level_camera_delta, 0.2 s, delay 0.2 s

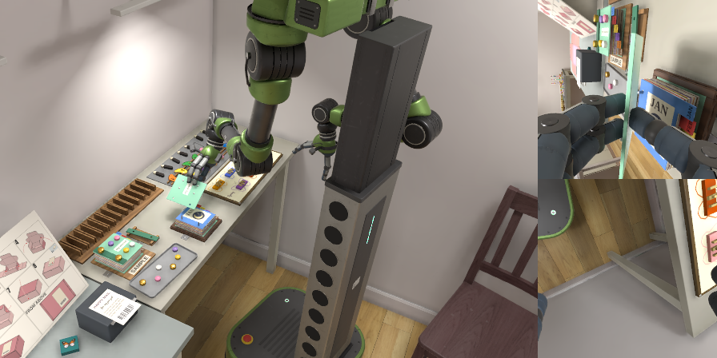R 241 1050 1548, -32 91 25, -71 -41 57, 126, tips 0 -75 146, 12 74 147, -12 74 147. L -177 1053 1394, -42 44 -80, 19 90 39, 0, tips 0 8 145, 12 -7 146, -12 -7 147. Base. Camera 1179, 5 59 81, 100 -8 0

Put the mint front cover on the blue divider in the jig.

R500500500i500500500m500500500 L539525453467500516500t500490496i500507497m500508497 B500500500
